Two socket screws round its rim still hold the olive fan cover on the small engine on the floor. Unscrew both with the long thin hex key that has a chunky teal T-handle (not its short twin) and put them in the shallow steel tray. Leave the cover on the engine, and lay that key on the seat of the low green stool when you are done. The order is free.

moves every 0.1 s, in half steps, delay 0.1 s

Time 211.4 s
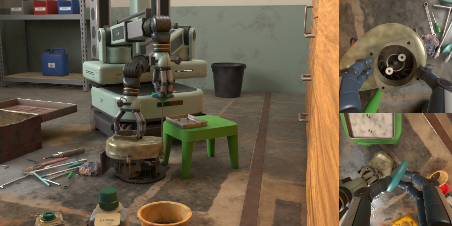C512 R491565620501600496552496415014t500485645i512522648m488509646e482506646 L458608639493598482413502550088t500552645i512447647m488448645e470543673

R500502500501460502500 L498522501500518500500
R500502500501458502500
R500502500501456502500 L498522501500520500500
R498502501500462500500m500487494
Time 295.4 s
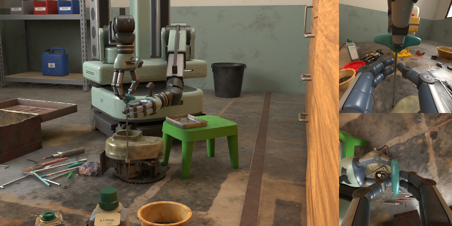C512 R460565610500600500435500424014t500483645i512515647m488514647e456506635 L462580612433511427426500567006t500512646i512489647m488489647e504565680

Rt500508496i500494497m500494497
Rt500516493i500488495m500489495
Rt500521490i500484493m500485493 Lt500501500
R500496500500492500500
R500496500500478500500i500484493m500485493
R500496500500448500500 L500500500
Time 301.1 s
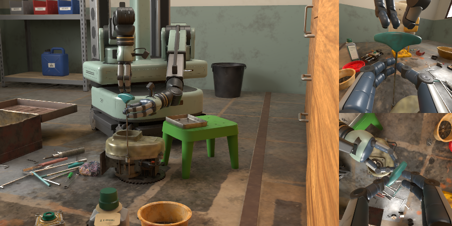C512 R461558610500600500471500404026t500478645i512521647m488521647e457500635 L462581612433511427426500567000t500509646i512492647m488492647e504565680

R500526500500576500500
R500532500500542500500
R500532500500522500500
hold
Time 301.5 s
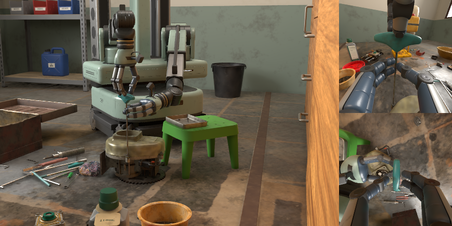C512 R461562610500600500434500425026t500478645i512521647m488521647e457504635 L462581612433511427426500567000t500509646i512492647m488492647e504565680

R500510500
hold
hold
hold
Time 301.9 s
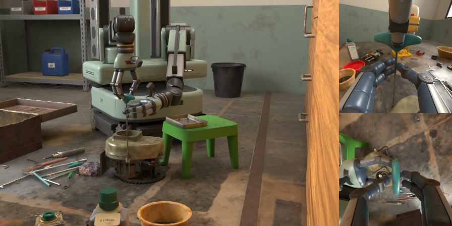C512 R461565610500600500432500427026t500478645i512521647m488521647e456506635 L462581612433511427426500567000t500509646i512492647m488492647e504565680

Rt500505500i500495500m500495500 Lt500495498i500505498m500503499
Lt500498499i500502499m500501499
Rt500505500i500495500m500495500 Lt500501500i500499500m500499500
Rt500505500i500494500m500495500 Lt500503500i500497500m500497500
Rt500505500i500494500m500495500 Lt500503500i500497500m500497500
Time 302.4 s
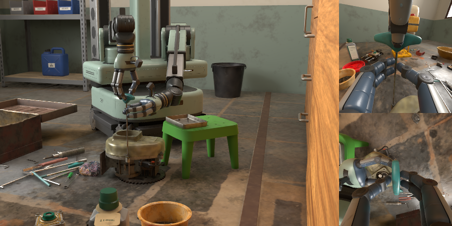C512 R461565610500600500432500427017t500483645i512517647m488517647e456506635 L462581612433511427426500567002t500510646i512491647m488492647e504565680

Rt500499500i500499500m500498500
Rt500507497i500494498m500494498 Li500498500
Rt500516493i500488495m500489495
R500498500500498500500t500522489i500484493m500485493 Lt500499500i500500499
R501498502500486500500i500484493m500485493
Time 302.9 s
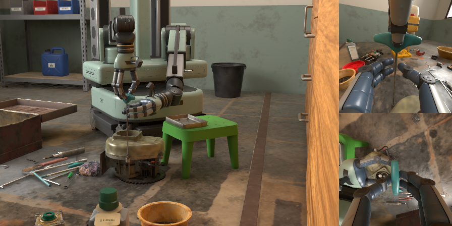C512 R461565610500600500432500427011t500485645i512514647m488514647e456506635 L462580612433511427426500567008t500513646i512488647m488489647e504565680

R501498502500466500500t500521490i500483493m500484493 L500496500
R501498502500428500500
R501498502500394500500
R501496504500370500500
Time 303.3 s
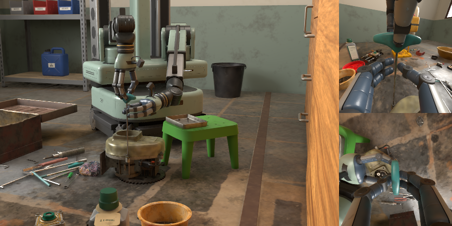C512 R461565611500600500452500412010t500486645i512514647m488513646e457506635 L462580612433511427426500567007t500512646i512489646m488489647e504565680

R501496504500360500500
R499496503500356500500
R499498503500354500500
R498498501500354500500
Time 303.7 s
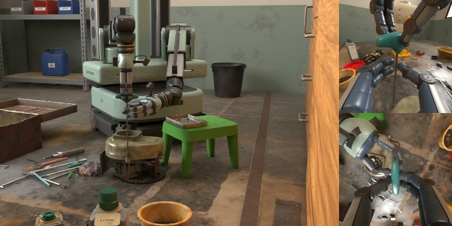C512 R461565611500600500517500402010t500486645i512514647m488513646e457506636 L462580612433511427426500567007t500512646i512489646m488489647e504565680

R498498501500354500500
R497498499500354500500
R499498498500354500500 Lt500500499
R499498498500356500500
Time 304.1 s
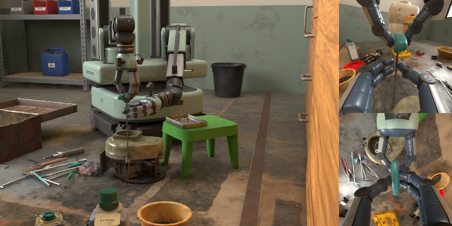C512 R460565611500600500584500446010t500486645i512514647m488513646e456506636 L462580612433511427426500567007t500513646i512489646m488489647e504565680

R499498498500356500500
R499496498500354500500
R499496498500360500500
R501496497500384500500
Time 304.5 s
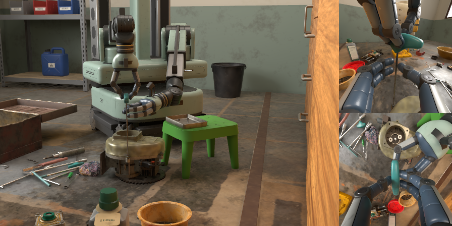C512 R460565611500600500597500525010t500486645i512514647m488513646e456506635 L462580612433511427426500567007t500513645i512489646m488489647e504565680

R502498499500416500500
R502498499498452501500
hold
hold
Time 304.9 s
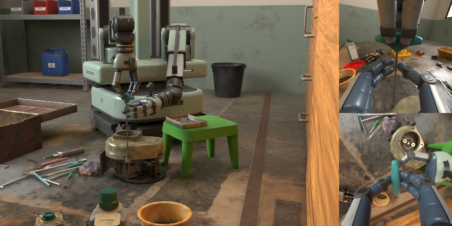C512 R460565610500600500570500572010t500486645i512514647m488513646e456506635 L462580612433511427426500567007t500513645i512489646m488489647e504565680

R500498500500498500500
hold
hold
R503498501
hold
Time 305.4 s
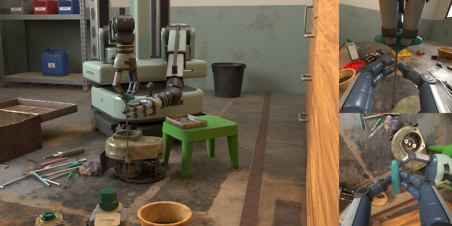C512 R460565610500600500567500574010t500486645i512514647m488513646e456506635 L462580612433511427426500567007t500513645i512489646m488489647e504565680

R504496500
hold
hold
hold
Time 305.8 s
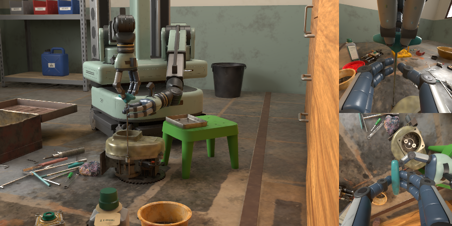C512 R461564610500600500568500574010t500486645i512514647m488513646e457506635 L462580612433511427426500567007t500513645i512489646m488489647e504565680

R500498500 Lt500496500i500505500m500505500
hold
Li500505500m500505500
Lt500500499i500501499m500501499
Lt500496498i500503498m500503498
Lt500495498m500504498
Li500504498
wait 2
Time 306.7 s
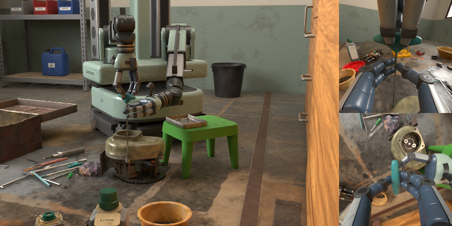C512 R461565610500600500568500574010t500486645i512514647m488513646e457506635 L462580612433511427426500567001t500510645i512492646m488492647e504565680

R500496500500502500500t500510496i500491497m500492497
R500494500500504500500t500499500i500499500m500499500
R500488500500506500500t500498500i500502500m500502500
R500480500500508500500t500496500i500504500m500504500
R500470500500520500500t500495500i500507500m500506500
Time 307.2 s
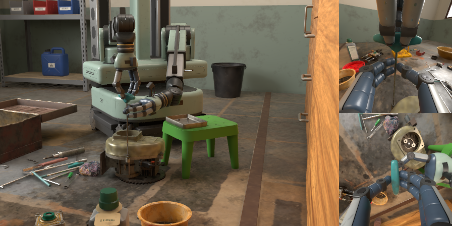C512 R461563610500600500570500572016t500483645i512516647m488516647e457505635 L462580612433511427426500567001t500510645i512492646m488492647e504565680

R500464500500538500500t500495500i500506500m500506500
R501468502500572500500i500503500m500503500
R501478502500604500500
R501488502500628500500
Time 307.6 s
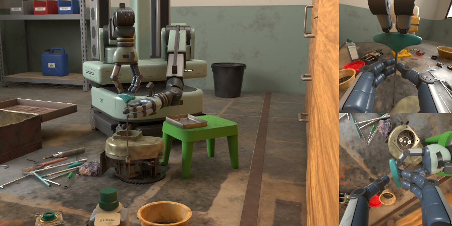C512 R461559610500600500586500552025t500478645i512521647m488521647e457501635 L462580612433511427426500567001t500510645i512492646m488492647e504565680

R500494500500638500500
R500496500500642500500
R500498500500644500500
R500498500500644500500
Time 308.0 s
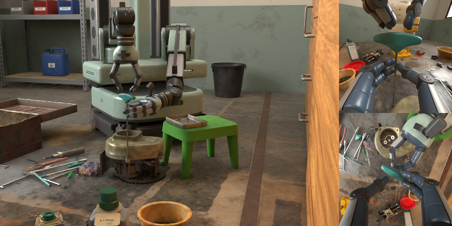C512 R461558610500600500597500478025t500478645i512521647m488521647e457500635 L462580612433511427426500567001t500510645i512492646m488492647e504565680

R500498500500644500500
R500498500500644500500
R500498500500644500500
R501498502500644500500
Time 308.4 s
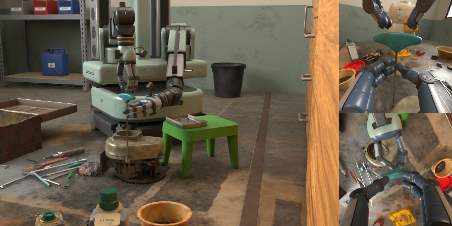C512 R461558610500600500550500414025t500478645i512521647m488521647e457500635 L462580612433511427426500567001t500510645i512492646m488492647e504565680

R501498502500644500500
R501498502500644500500
R500502500500638500500
R500514500500610500500
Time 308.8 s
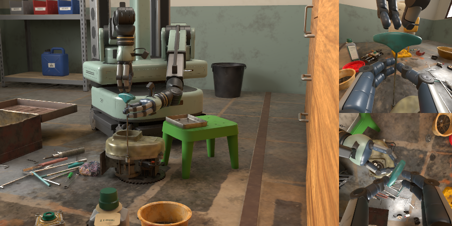C512 R461558611500600500463500407025t500478645i512521647m488521647e457500635 L462580612433511427426500567001t500510645i512492646m488492647e504565680

R500526500500576500500
R500532500500544500500
R500530500500522500500
R500520500
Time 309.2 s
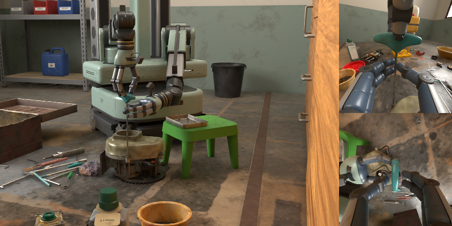C512 R461563610500600500433500425025t500478645i512521647m488521647e457504635 L462580612433511427426500567001t500510645i512492646m488492647e504565680

hold
hold
R501500502
hold
hold
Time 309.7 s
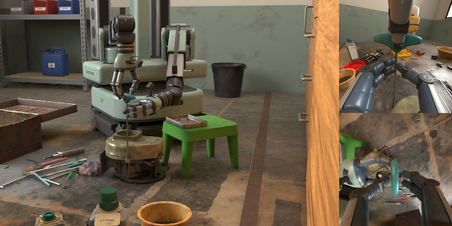C512 R461564611500600500432500426025t500478645i512521647m488521647e457506635 L462580612433511427426500567001t500510645i512492646m488492647e504565680

Rt500505500i500494499m500495500 Lt500498499i500501500m500502499
R500498500 Lt500501500i500501500m500501500
Ri500494500m500495500 Lt500502500i500498500m500498500
Rt500505500i500495500m500495500
Ri500495500m500495500
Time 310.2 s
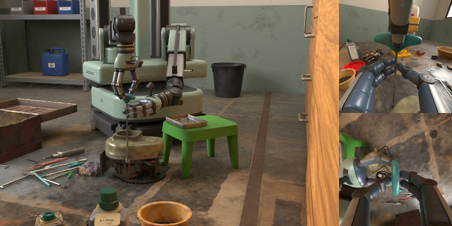C512 R461565611500600500433500426016t500483645i512516647m488516647e457506635 L462580612433511427426500567003t500511645i512491647m488491647e504565680

Rt500499500i500499500m500494500
Rt500504498i500496498m500496498
Rt500513494i500490496m500492496
Rt500521491i500485494m500487494
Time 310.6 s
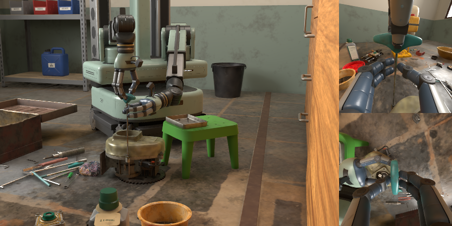C512 R461564611500600500433500426013t500483646i512514647m488513647e457506635 L462580612433511427426500567005t500512645i512490646m488490647e504565680

Rt500522490i500484494m500485494
R500498500500492500500i500484493m500485493
R500498500500478500500
R500498500500448500500
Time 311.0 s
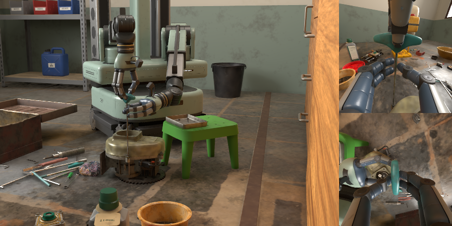C512 R461565611500600500434500425010t500485645i512513646m488513646e457506635 L462580612433511427426500567005t500512645i512490646m488490647e504565680

R503496501500412500500
R503496501500380500500
R503496501500364500500 Lm500499500
R501498502500358500500 Li500499500
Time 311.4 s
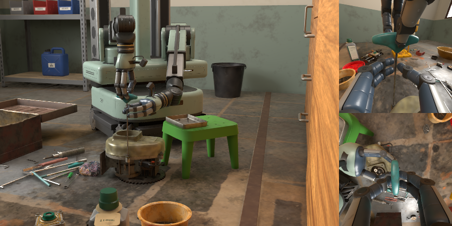C512 R461564611500600500478500402010t500485645i512513646m488513646e457506635 L462580612433511427426500567005t500512645i512490646m488490647e504565680

R501498502500356500500 Lm500499500
R501498502500356500500 Lt500501500
R501498502500354500500
R500498500500354500500
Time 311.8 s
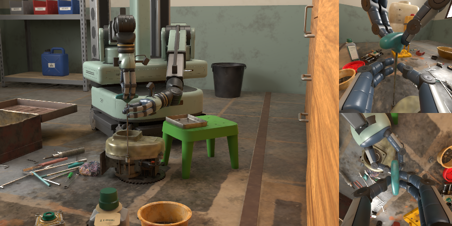C512 R461565611500600500547500412010t500485645i512513646m488513646e457506636 L462580612433511427426500567006t500512645i512489646m488489647e504565680

R500498500500354500500
R500496500500356500500
R500496500500356500500
R500496500500356500500
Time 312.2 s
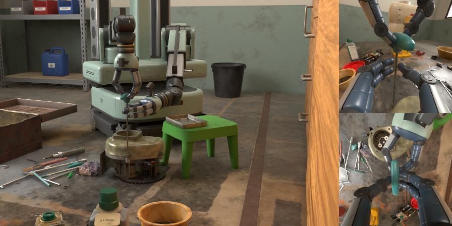C512 R461564611500600500599500484010t500485645i512513646m488513646e457506636 L462580612433511427426500567007t500513645i512489646m488489647e504565680

R498498501500354500500
R498498501500370500500
R500498500500400500500
R500498500500436500500
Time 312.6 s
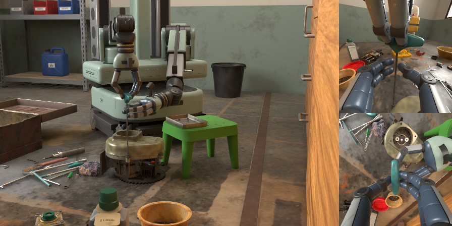C512 R461564611500600500586500552010t500485645i512513646m488513646e456506635 L462580612433511427426500567007t500513645i512489646m488489647e504565680

R500498500498466501500
hold
hold
hold
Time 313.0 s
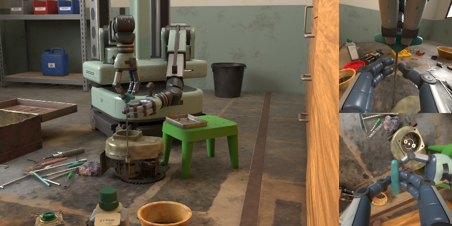C512 R461564611500600500568500574010t500485645i512513646m488513646e456506636 L462580612433511427426500567007t500513645i512489646m488489647e504565680

hold
R504496500
R506496500
hold
R502498499
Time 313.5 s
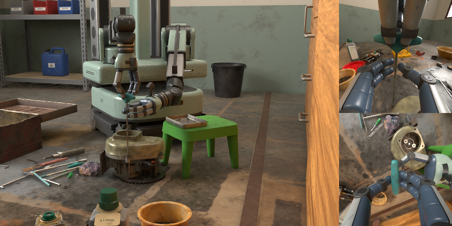C512 R461564611500600500567500574010t500485645i512513646m488513646e457505636 L462580612433511427426500567007t500513645i512489646m488489647e504565680

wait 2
Lt500496500i500504500m500505500
hold
Lt500496500i500505500m500505500
Lt500501500i500501500m500502499
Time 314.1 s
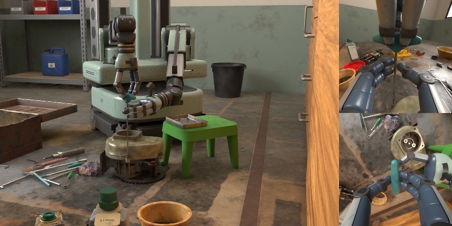C512 R461564611500600500567500574010t500485645i512513646m488513646e457506635 L462580612433511427426500567003t500510645i512491647m488491647e504565680

Lt500497499i500502499m500504498
Lt500495498i500503498m500505498
hold
Lt500495498i500504498m500505498
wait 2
R502496499500502500500t500510496i500492497m500492497
R502494499500504500500t500499500i500499500m500499500
R500488500500506500500t500498500i500502500m500502500
R500480500500508500500t500496500i500504500m500504500
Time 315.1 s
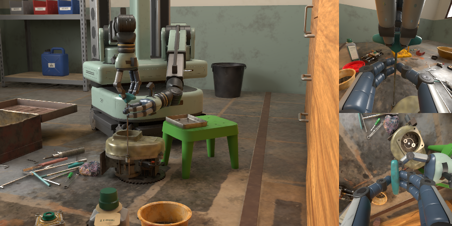C512 R461564611500600500568500573013t500483645i512514647m488514647e457505635 L462580612433511427426500567001t500510645i512492646m488492647e504565680

R500470500500520500500t500495500i500507500m500507500 L501500502
R500464500500538500500t500495500i500506500
R500468500500572500500t500497500
R500478500500606500500t500499500i500501500
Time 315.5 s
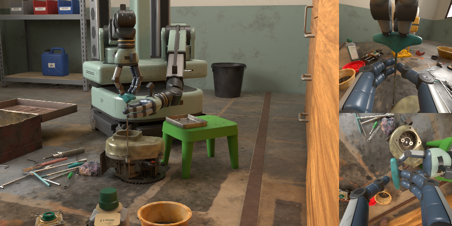C512 R461560611500600500578500563025t500478645i512520647m488520647e457502635 L462580612433511427426500567001t500510645i512492646m488492647e504565680

R498488501500630500500 L500498500
R498494501500640500500
R498496501500644500500
R498498501500644500500
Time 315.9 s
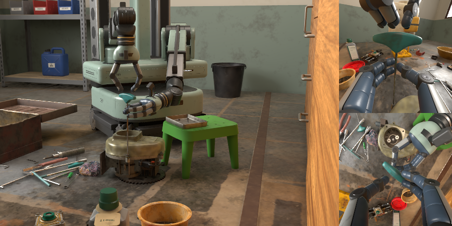C512 R461558611500600500600500497026t500478645i512521647m488521647e457500635 L462580612433511427426500567001t500510645i512492646m488492647e504565680

R500498500500646500500
R499498498500646500500
R499498498500646500500
R498498501500644500500
